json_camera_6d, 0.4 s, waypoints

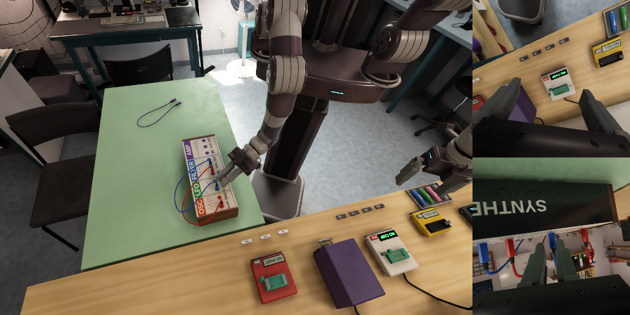R -48 80 783, -72 69 -6, 64 63 -44, 19. L 496 74 599, -4 60 80, 95 27 -16, 94. Base. Camera 765, 4 -61 -79
{"right": {"position": [-0.048, 0.080, 0.783], "rotation": [0.270, 0.353, 0.896, 0.641, 0.628, -0.441], "gripper": 0.019}, "left": {"position": [0.496, 0.074, 0.599], "rotation": [0.316, -0.749, 0.583, 0.948, 0.274, -0.162], "gripper": 0.094}, "base": [0.000, 0.000, 0.000]}

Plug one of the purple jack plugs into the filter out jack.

{"right": {"position": [-0.054, 0.021, 0.751], "rotation": [0.274, 0.105, 0.956, 0.743, 0.608, -0.280], "gripper": 0.024}, "left": {"position": [0.496, 0.074, 0.599], "rotation": [0.316, -0.748, 0.584, 0.948, 0.273, -0.163], "gripper": 0.094}, "base": [0.000, 0.000, 0.000]}
